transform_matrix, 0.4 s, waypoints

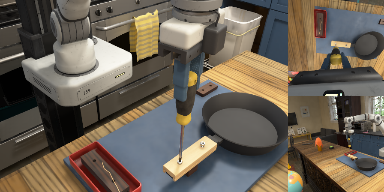R 672 -169 244, 0 -1 -100, -12 99 -1, 31. Camera 896 -503 508, -57 59 -58, 72 70 0
matrix: -0.993 -0.116 0.005 0.672 -0.116 0.993 -0.007 -0.169 -0.004 -0.008 -1.000 0.244; gripper: 0.031

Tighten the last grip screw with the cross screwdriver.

matrix: -0.961 -0.278 0.005 0.672 -0.278 0.961 -0.007 -0.169 -0.003 -0.008 -1.000 0.252; gripper: 0.022
